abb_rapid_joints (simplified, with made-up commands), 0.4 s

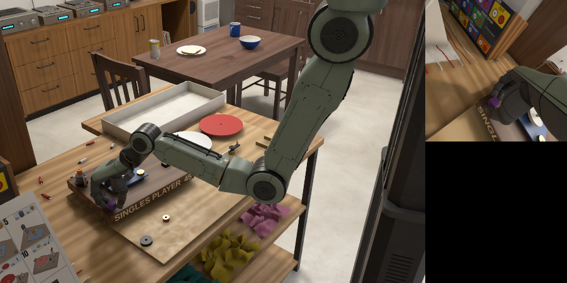R joints 0 11 95 3 -68 -5, 654 28 81, 0 0 -100, 100 8 0, 29, tips 19 31 148, 31 79 149, 8 79 149, -13 51 71. Torso joints 734. Base. Camera 56 831 869, 28 -81 -52, -94 -33 0
MoveAbsJ [0.1,10.8,94.7,2.9,-68.5,-4.5], v10, fine, tool0;
g_MoveTo 28.9;
Set_thumb [19.2,31.0,148.4];
Set_index [30.8,78.9,149.3];
Set_middle [7.7,79.0,149.3];
Set_ring [-13.3,50.7,70.7];
Set_torso [733.9];
Set_base [0.0,0.0,0.0];

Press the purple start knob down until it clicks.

MoveAbsJ [0.1,11.7,96.6,2.8,-71.3,-4.3], v50, fine, tool0;
g_MoveTo 27.9;
Set_thumb [19.3,32.2,148.5];
Set_index [30.8,79.8,149.3];
Set_middle [7.7,79.6,149.2];
Set_ring [-13.3,49.1,78.2];
